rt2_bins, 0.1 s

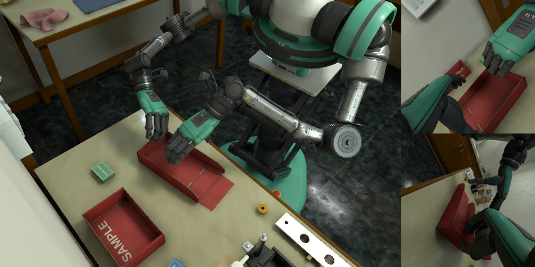R 553 -141 60, 48 17 -86, -2 98 18, 22, tips 14 29 124, 21 66 125, 4 66 126, -13 69 121, -30 69 109. L 536 -7 92, 12 -3 -99, -96 25 -13, 96, tips 15 21 118, 21 -115 119, 4 -115 121, -12 -114 117, -28 -112 97. Base. Camera 931 392 794, -49 -44 -75, -68 74 1

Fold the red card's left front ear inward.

0 128 125 131 130 135 116 190 128 128 128 128 128 128 128 128 128 127 127 128 128 128 128 124 130 130 125 122 117 0 128 127 129 128 129 128 128 129 129 128 129 129 128 128 128 128 128 128
